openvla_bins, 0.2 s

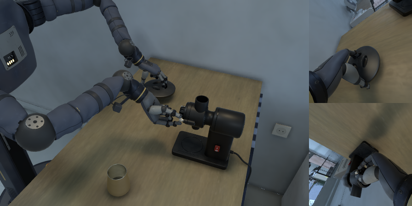R 77 54 831, 94 22 -27, 3 71 70, 7, tips 14 30 125, 16 62 125, 7 44 64, -10 41 57, -22 41 52. L -5 -79 1191, 7 79 61, -100 1 10, 88, tips 13 8 124, 23 -94 126, 6 -96 126, -10 -42 56, -22 -42 51. Base. Camera 717, 1 -79 -61

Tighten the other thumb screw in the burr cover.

128 128 127 61 113 147 22 128 128 128 127 128 128 128 128 131 128 128 130 127 128 130 128 128 128 128 128 128 195 128 128 128 128 128 128 128 128 128 128 128 128 128 128 128 128 128 128
